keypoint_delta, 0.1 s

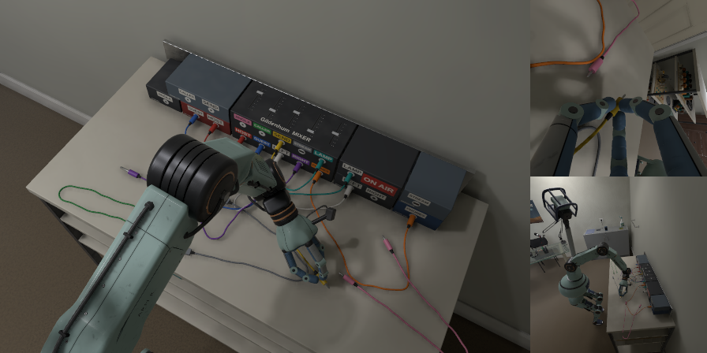R 139 997 342, 51 57 -64, -49 -42 -76, 8, tips 0 -13 146, 8 5 145, -12 8 147. Base. Camera 1046, 1 86 52, 100 -2 0

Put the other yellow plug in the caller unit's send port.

R523500504498499497506506509t500503499i499499499m503496498 B500500500
